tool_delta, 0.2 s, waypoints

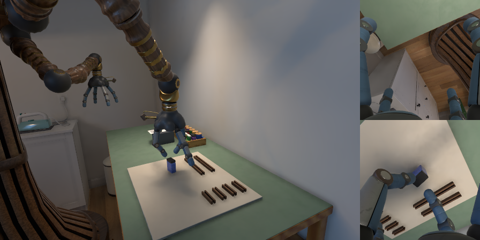R -56 308 727, -5 100 7, 83 0 55, 32, tips 0 -26 179, 146 0 158, 0 26 179, -146 0 158. L -550 157 1276, 0 100 0, 70 0 -71, 195, tips 0 110 179, 110 0 179, 0 -110 179, -110 0 179. Base. Camera 409, -1 24 97, 100 5 0

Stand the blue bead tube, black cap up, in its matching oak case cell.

R500501506500500500501t500500500i501500499m500500500 L500500500 B500500500
